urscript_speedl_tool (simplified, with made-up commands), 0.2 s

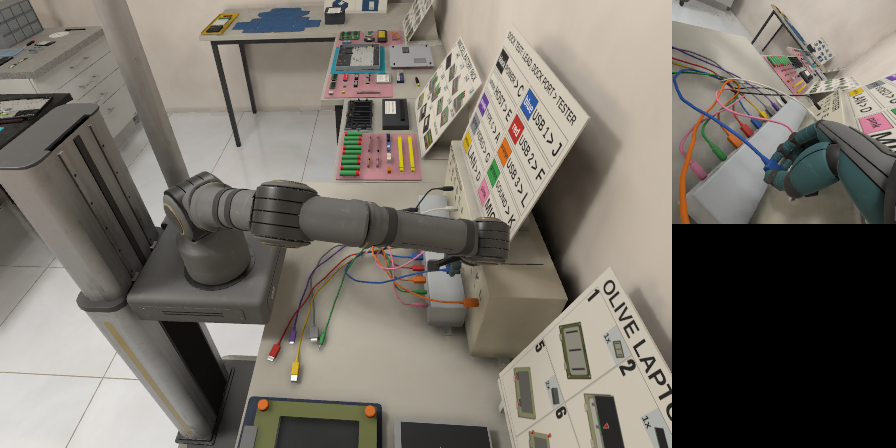R 208 638 557, 3 100 2, 3 -3 100, 10, tips 16 29 104, 20 51 105, 5 51 105. Base. Camera 776, -4 67 74, 100 5 0

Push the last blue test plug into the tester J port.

speedl(in_tool([-0.024, -0.008, -0.003, 0.02, 0.04, -0.46]), a=5)
rq_move(255)
set_thumb([-0.006, -0.012, 0.006])
set_index([0.000, 0.000, 0.000])
set_middle([-0.003, 0.010, 0.000])
set_base([0.000, 0.000, 0.00])
